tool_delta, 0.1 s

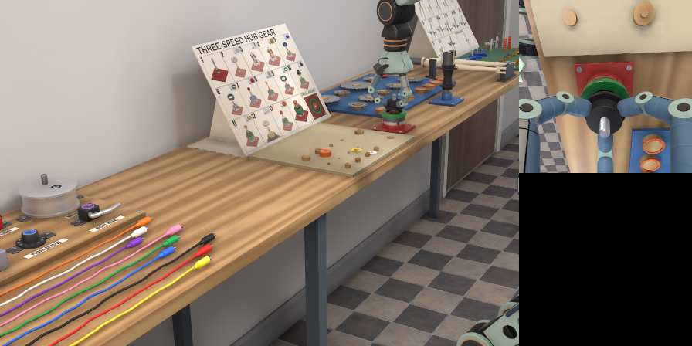R 341 484 1889, 0 100 0, -39 0 92, 31, tips 0 -25 132, 21 11 132, -20 11 132. Base. Camera 551, -1 33 94, 100 4 0

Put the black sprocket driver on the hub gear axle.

R500500504500500500485t500507496i491494494m509495495
